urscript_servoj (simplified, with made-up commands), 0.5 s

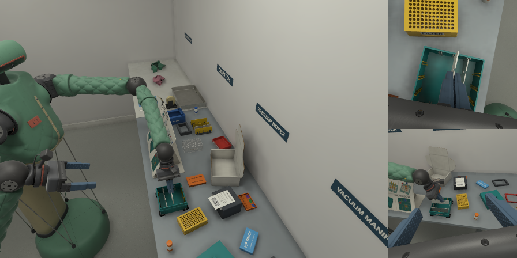R joints 23 52 20 125 -100 81 -10, 666 -470 456, 77 47 -43, 57 -81 13, 110. L joints 92 7 -107 74 -82 50 -5, 887 -231 103, 15 -38 -91, -94 -35 -1, 1. Torso joints 728. Base. Camera 1062 -986 1042, -6 81 -59, 100 7 0
right: servoj([0.4042, 0.9072, 0.3431, 2.1860, -1.7523, 1.4169, -0.1663])
right: rq_move(0)
left: servoj([1.6034, 0.1259, -1.8747, 1.2861, -1.4266, 0.8645, -0.0898])
left: rq_move(253)
set_torso([0.728])
set_base([0.000, 0.000, 0.0000])

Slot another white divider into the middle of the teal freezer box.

left: servoj([1.5643, 0.1180, -1.8760, 1.2574, -1.4274, 0.8483, -0.1216])
left: rq_move(255)
set_base([0.000, 0.000, 0.0002])
